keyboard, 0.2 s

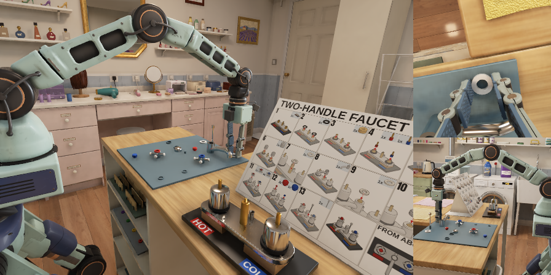R 119 331 853, 1 100 0, 64 0 -77, 31. Base. Camera 362, 1 31 95, 100 -3 0

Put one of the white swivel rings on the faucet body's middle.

> r4 x10
